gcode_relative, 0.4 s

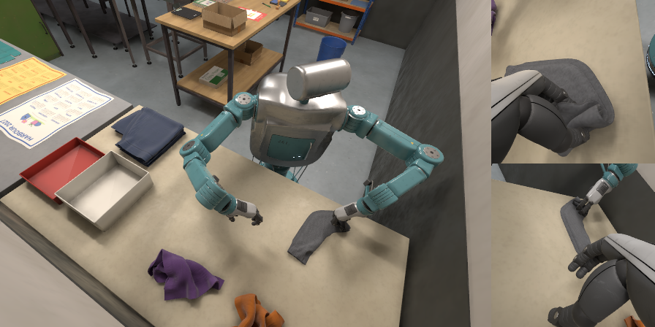R 580 -189 917, 0 0 -100, -7 100 0, 59, tips 15 10 124, 21 84 125, 4 84 125. L 492 217 823, -6 26 -96, -22 94 27, 12, tips 15 -33 124, 21 -58 125, 4 -61 125. Base. Camera 928 -207 1684, -62 0 -79, -9 99 7

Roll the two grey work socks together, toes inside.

T1 G91 G1 X0.0 Y0.0 Z0.0 A0.0 B0.0 C0.0 S59.3
T2 G91 G1 X1.2 Y-6.7 Z4.2 A13.1 B3.3 C1.9 S14.1
T2 M100 (thumb) 0.0 2.5 1.0
T2 M100 (index) 0.0 -3.3 0.6
